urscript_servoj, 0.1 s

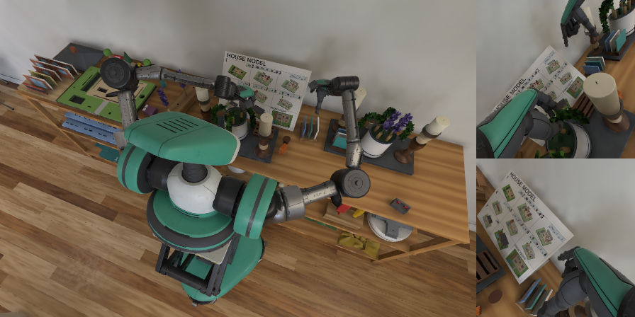R joints 100 58 -63 85 90 -77 4, 613 -273 1031, -4 10 -99, 91 42 0, 72, tips 15 -12 123, 15 106 124, 6 43 75, -10 40 66, -21 39 60. L joints 149 30 -111 116 92 -60 68, 470 -17 1033, 3 0 -100, -94 34 -3, 15, tips 16 -38 124, 22 -69 127, 3 -68 126, -10 -40 66, -22 -39 59. Torso joints 174. Base. Camera -168 -256 1815, 45 20 -87, 37 -93 -2
servoj([1.7395, 1.0078, -1.0978, 1.4860, 1.5697, -1.3443, 0.0702]) # right
rq_move(64) # right
set_thumb([0.015, -0.012, 0.123]) # right
set_index([0.015, 0.106, 0.124]) # right
set_middle([0.006, 0.043, 0.075]) # right
set_ring([-0.010, 0.040, 0.066]) # right
set_little([-0.021, 0.039, 0.060]) # right
servoj([2.5943, 0.5149, -1.9310, 2.0197, 1.6000, -1.0542, 1.1940]) # left
rq_move(215) # left
set_thumb([0.016, -0.038, 0.124]) # left
set_index([0.022, -0.069, 0.127]) # left
set_middle([0.003, -0.068, 0.126]) # left
set_ring([-0.010, -0.040, 0.066]) # left
set_little([-0.022, -0.039, 0.059]) # left
set_torso([0.174])
set_base([0.000, 0.000, 0.0000])

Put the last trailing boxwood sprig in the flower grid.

servoj([1.7433, 1.0077, -1.0963, 1.4862, 1.5703, -1.3477, 0.0709]) # right
rq_move(65) # right
set_middle([0.007, 0.044, 0.075]) # right
set_ring([-0.010, 0.041, 0.065]) # right
set_little([-0.022, 0.040, 0.059]) # right
servoj([2.6085, 0.4952, -1.9700, 2.0542, 1.5513, -1.0273, 1.2481]) # left
rq_move(254) # left
set_thumb([0.016, -0.044, 0.122]) # left
set_index([0.022, -0.066, 0.126]) # left
set_middle([0.003, -0.065, 0.126]) # left
set_ring([-0.010, -0.041, 0.066]) # left
set_little([-0.021, -0.039, 0.059]) # left
set_torso([0.172])
set_base([0.000, 0.000, -0.0002])
